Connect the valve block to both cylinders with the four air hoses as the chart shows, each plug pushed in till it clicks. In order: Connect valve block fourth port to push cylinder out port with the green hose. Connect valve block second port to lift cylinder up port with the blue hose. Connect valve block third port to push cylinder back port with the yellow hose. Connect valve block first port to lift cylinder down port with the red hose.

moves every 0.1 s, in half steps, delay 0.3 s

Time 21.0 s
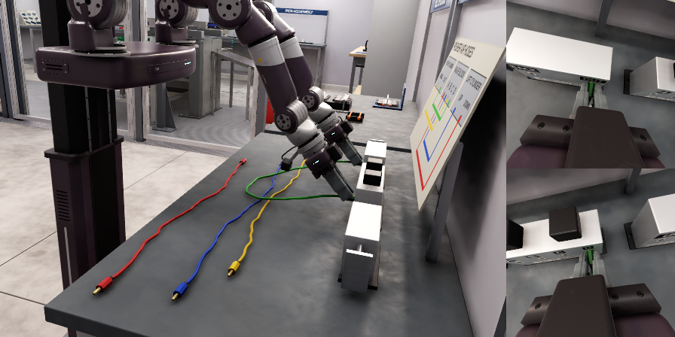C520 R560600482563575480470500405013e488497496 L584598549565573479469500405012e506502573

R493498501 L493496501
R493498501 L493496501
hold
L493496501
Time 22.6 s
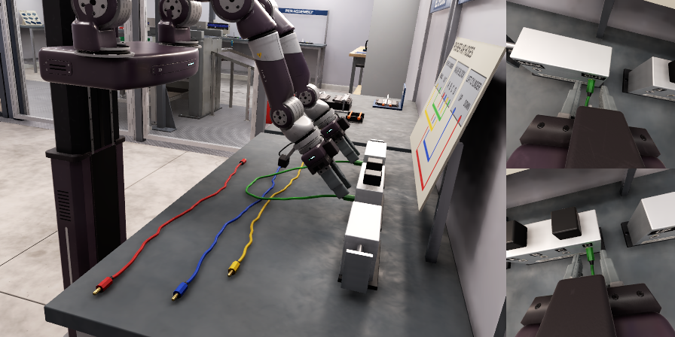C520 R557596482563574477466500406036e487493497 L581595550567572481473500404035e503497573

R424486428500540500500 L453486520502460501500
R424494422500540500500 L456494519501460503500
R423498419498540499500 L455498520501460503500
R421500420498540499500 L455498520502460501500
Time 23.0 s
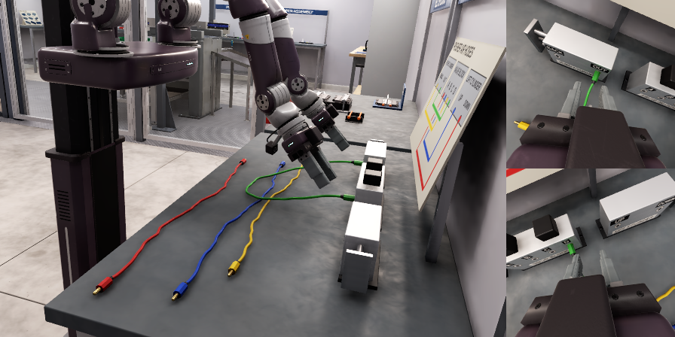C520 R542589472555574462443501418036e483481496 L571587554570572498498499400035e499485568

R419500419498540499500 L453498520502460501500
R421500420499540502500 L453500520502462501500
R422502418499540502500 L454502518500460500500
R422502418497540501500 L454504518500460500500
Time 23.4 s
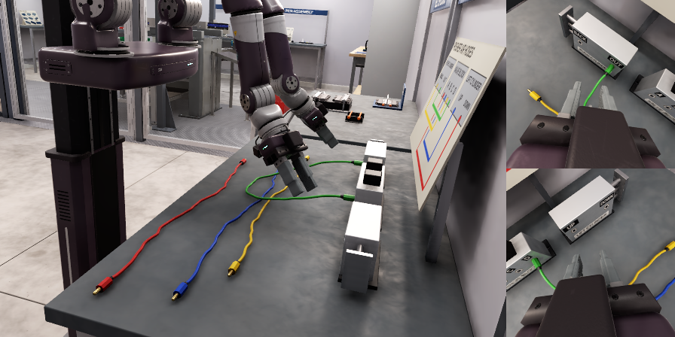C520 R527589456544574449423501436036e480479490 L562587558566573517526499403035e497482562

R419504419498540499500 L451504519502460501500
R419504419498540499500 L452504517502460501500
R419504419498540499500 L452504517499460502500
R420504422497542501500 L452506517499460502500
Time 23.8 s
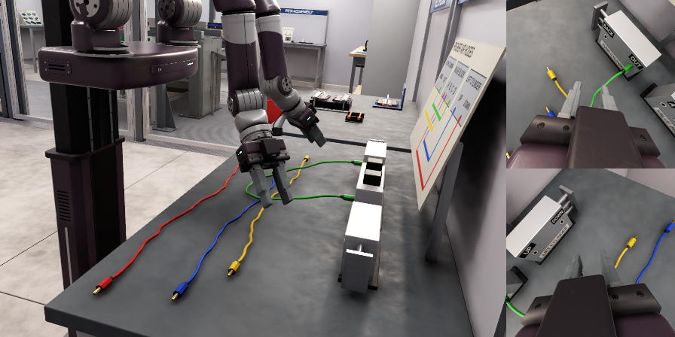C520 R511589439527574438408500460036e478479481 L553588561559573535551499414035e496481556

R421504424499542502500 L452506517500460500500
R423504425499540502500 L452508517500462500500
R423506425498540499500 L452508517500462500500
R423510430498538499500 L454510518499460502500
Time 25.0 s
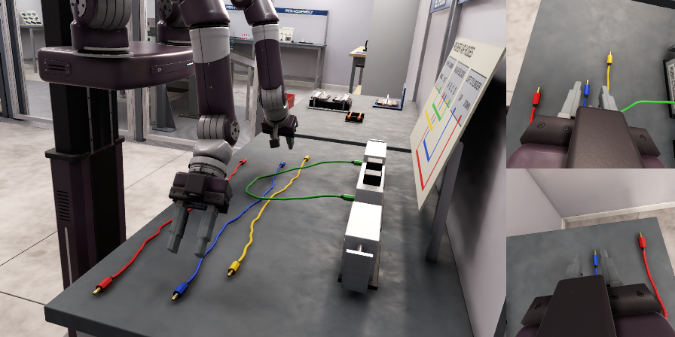C520 R474595403482573434403500526036e469486456 L530594568524574563594500465035e496486548

hold
hold
hold
R500496504 L500500504
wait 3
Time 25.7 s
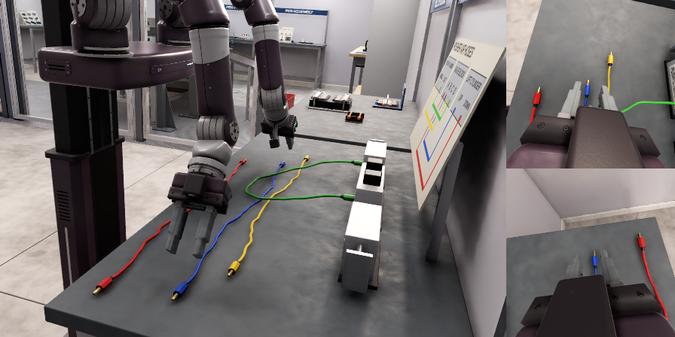C520 R474595403482573434403500526036e469486456 L530594568524574563594500465035e496486548

R497518501500504500500 L498518504500498500500
R496538500500506500500 L499538506500496500500
R494550499500508500500 L498552508500494500500
R496550500500508500500 L501550507498496499500
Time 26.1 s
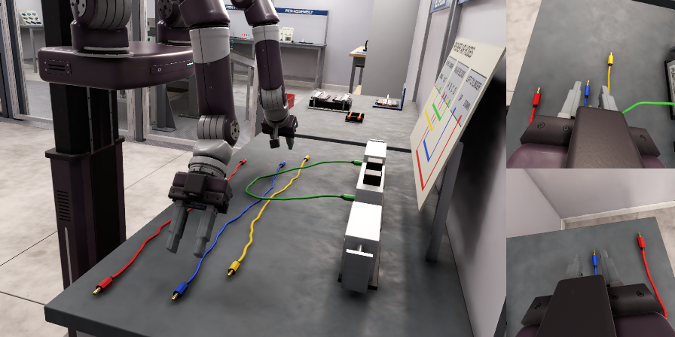C520 R474596403481573434404500527036e470487455 L530595569523574563594500465035e497488548

R496544500 L499544506498498499500
R497532501 L497534505498498499500
R496520503 L498522504
R498512504 L498512504
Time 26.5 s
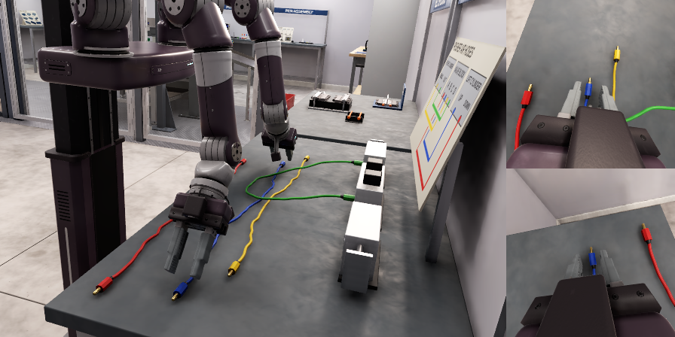C520 R473607403478573435405499532036e471498454 L530606570521574564595500468035e498498547

R499506502 L499508502
R499504502500502500500 L499506502
R499502502 L499504502
R499500502 L499502502
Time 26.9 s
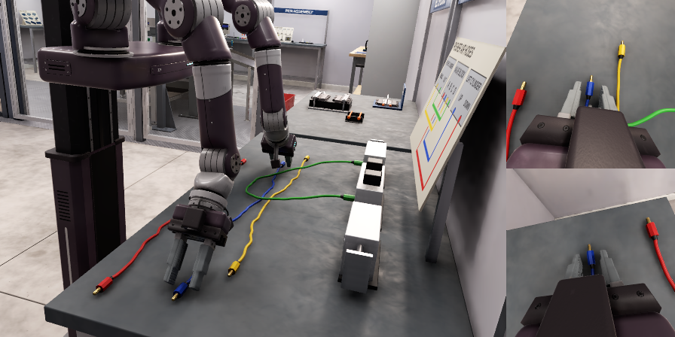C520 R473611403478573435405500532036e471501454 L530610570521574564595500469035e499501548

R499500502
Re493506505
hold
hold
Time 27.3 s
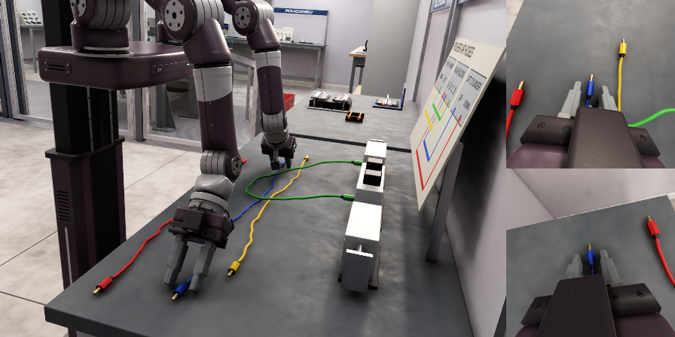C520 R473611403477573435406499533036e471502454 L530610570521574564595500469035e499502547

hold
R498500504501500498464 L499498502500500500464
R498498504
L497500501500498500500
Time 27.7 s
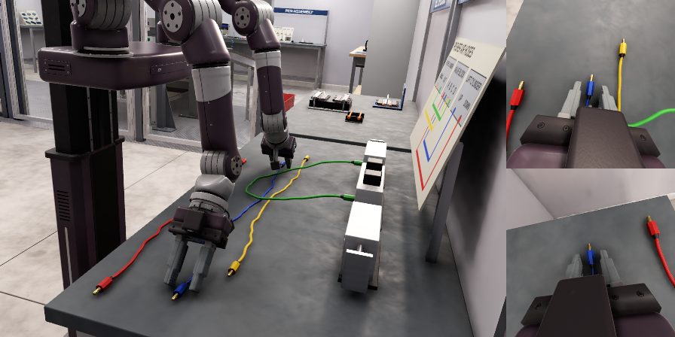C520 R473611403477573435406499533036e470503455 L530610570521574564595500469035e499502548

hold
hold
R499496502498498499500 L499498502
R505488504498494499500 L501488498500506500500
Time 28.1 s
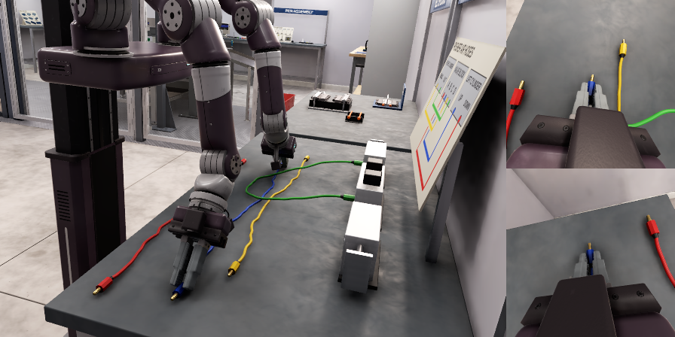C520 R473611403478573436406500533013e470502455 L530610570520574564595500470013e499502547

R509474509500490500500 L503474493500510500500
R516452517500482500500 L509450486500518500500
R529434523500474500500 L515434478500528500500
R543434530499466502500 L523434466499534502500
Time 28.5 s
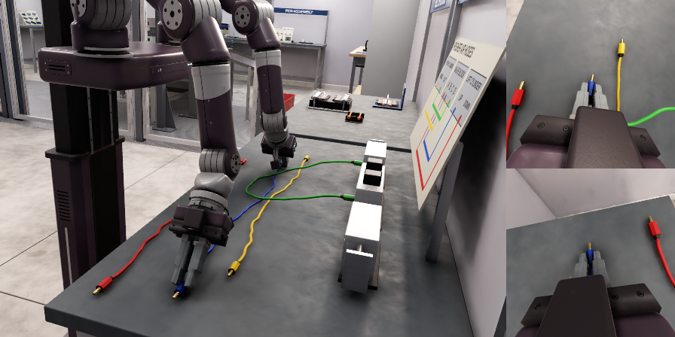C520 R474609403480573435404500529013e470500455 L530608569523574563594500466013e498500547

R554448535499462502500 L529446458500536500500
R566462538500462500500 L535460450500538500500
R571472541500462500500 L539472446500538500500
R573480542500460500500 L543480443500538500500
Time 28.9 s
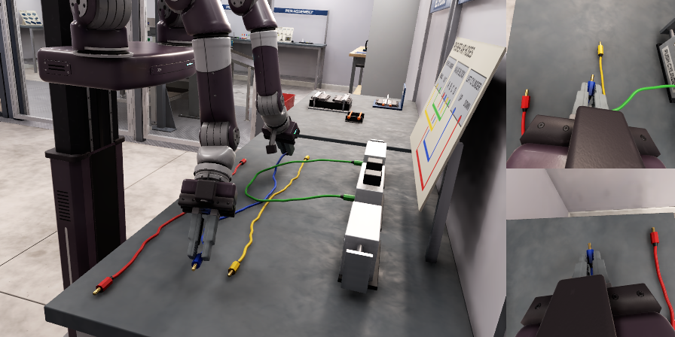C520 R483597409495573432400500506013e470488461 L535595562536575556584500446013e495487546

R576486545500460500500 L541486442500538500500
R575490547501460498500 L539490441498538499500
R574492549501460498500 L537492440498540499500
R572492550501460498500 L533494440498540499500
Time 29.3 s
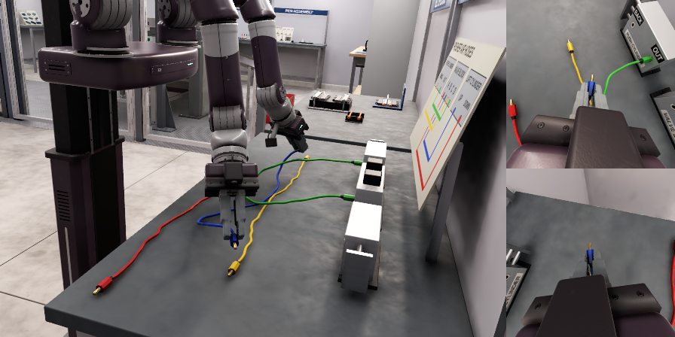C520 R498593417514573433402499479013e473483467 L544591550550574545566501425012e493485544

R569494551500460500500 L530496441498540499500
R565496553500460500500 L526496441498538499500
R562498556501460498500 L521498441499540502500
R557498558501460498500 L516500443499540502500
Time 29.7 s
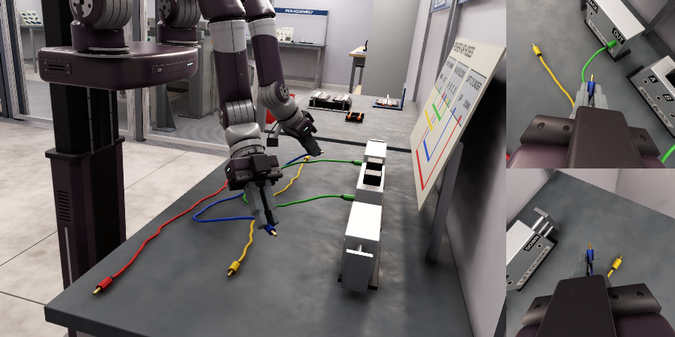C520 R513592427532573440412499452013e475483472 L551590538561574529543500410012e493485543

R554500559500460500500 L512502446498540499500
R551502560500460500500 L510504447498538499500
R547504560501460498500 L509506449497538501500
R545508559501460498500 L510508447497540501500
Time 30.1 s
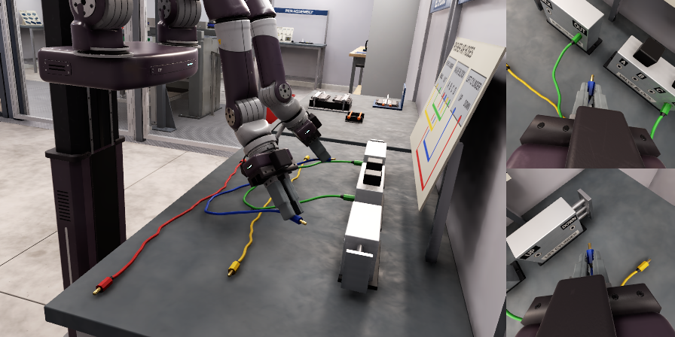C520 R525592438548573451429499430013e476483476 L555590526566574511516501401012e493486543

R547512556502460501500 L511512450497540501500
R548518543502462501500 L517520455499536502500
R547524527501466498500 L524526465499532502500
R537526511501476498500 L525526476498524499500
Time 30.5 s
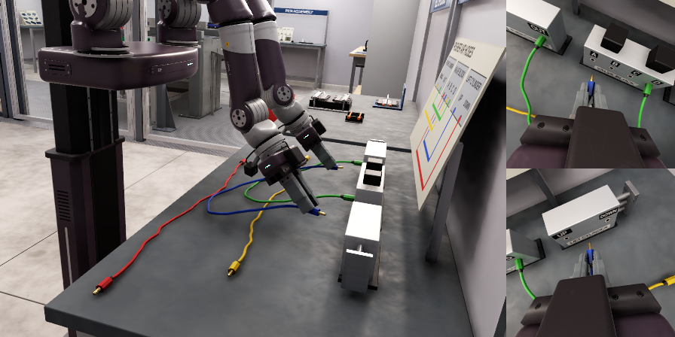C520 R535594450560573466451499413013e477486479 L558592514566574492488500401012e493489544

R524520500500484500500 L519520489498514499500
R510510498500492500500 L510510498498506499500
L501502503
hold
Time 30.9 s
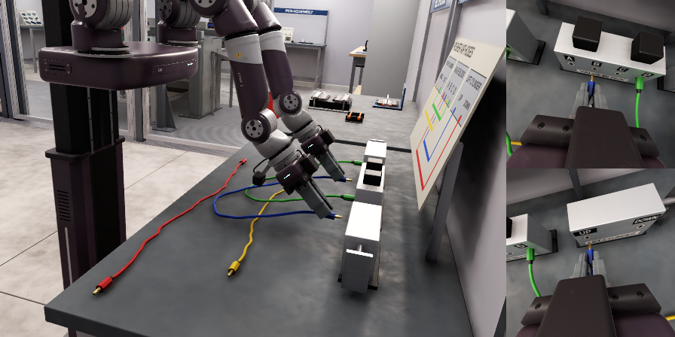C520 R543599453564573477467500406013e478491477 L562597509564574481471500404012e495495545

hold
R504500500501498503500 L504500500
R511500501 L511500496
R512500499501498503500 L511500496
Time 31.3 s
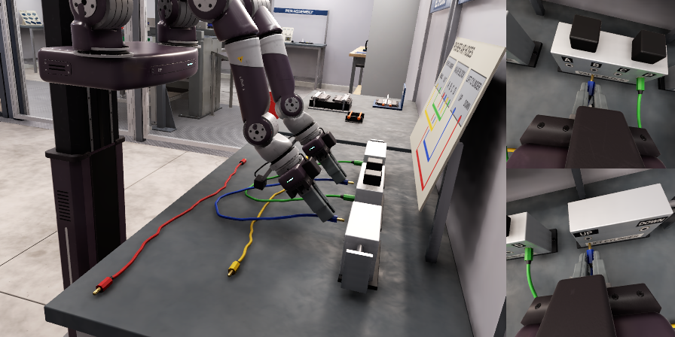C520 R544599453565573479469500405013e479493476 L563598509564574480470500405012e496497546

R510498498 L508498497
R508496497 L507498499
R509496500 L510498498
R512496497 L510498498
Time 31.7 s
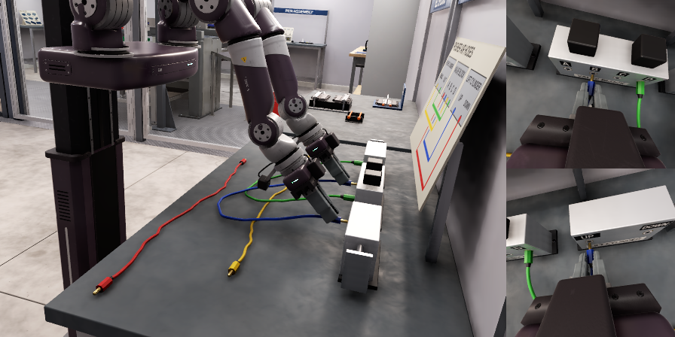C520 R546600453564574480471500404013e479494476 L565598508564574480470500405012e497498545

R517496497 L514498498
R522496495 L515498496
R528496493 L518498495499500497500
hold
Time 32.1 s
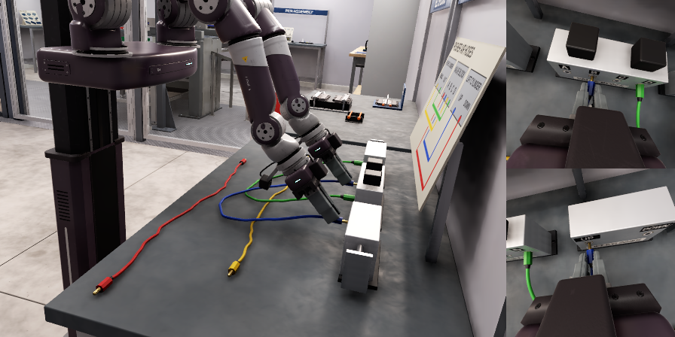C520 R546600452563575481471500404013e480494476 L567598507564574480470500405012e498499545

hold
hold
R513494500
R501494507
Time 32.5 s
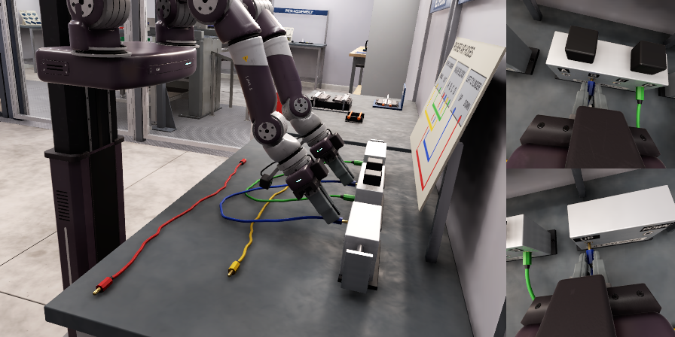C520 R546600452562576481470500405013e480495476 L568598507564574480469500405012e499500545

R498496508
L509498500
R504498502
R510498498
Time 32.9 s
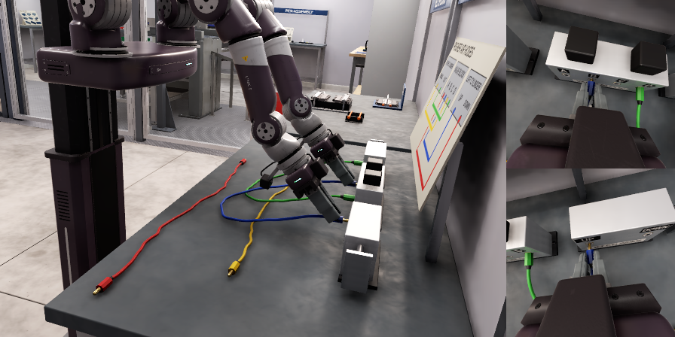C520 R546600453564575480470500405013e480494476 L568598506564574480470500405013e499499545

hold
hold
hold
hold
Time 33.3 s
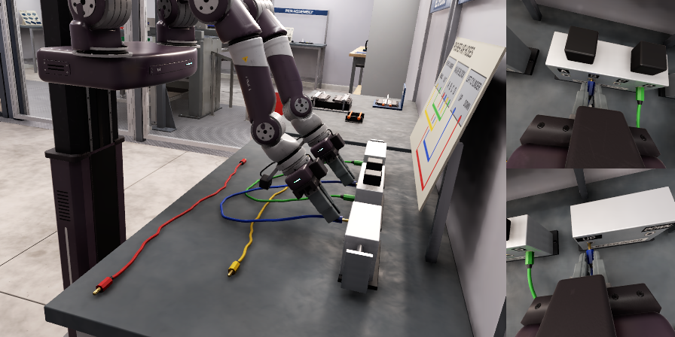C520 R546600453564575481471500404013e480494476 L568598507564574479469500405012e499499545

hold
R502498496
R496498494
R495498493
hold
R503498499
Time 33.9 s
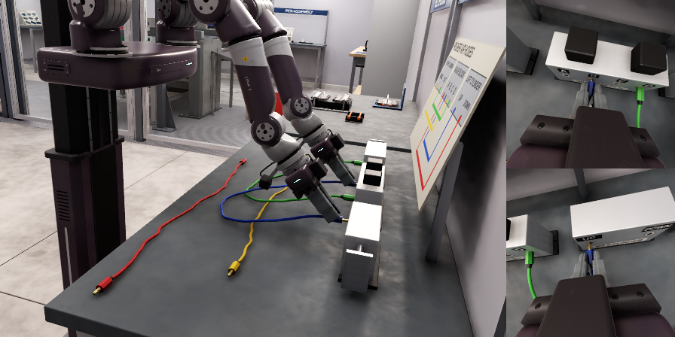C520 R546600453564575481471500404013e480494476 L568598507564574479469500405012e499499545

R509498500
R509498500
hold
hold
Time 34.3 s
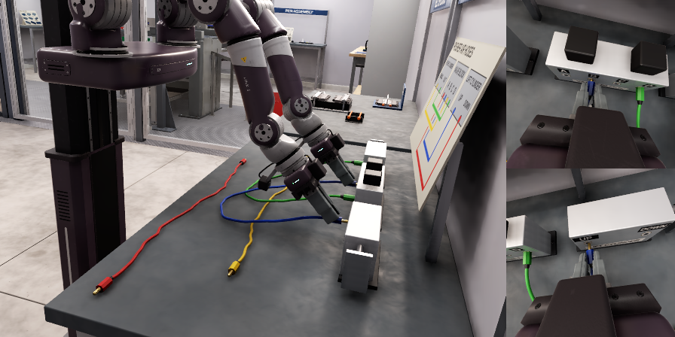C520 R546600452564574480471500404013e480494475 L568598506564574480469500405012e499499545

hold
hold
R505496504
R500494509
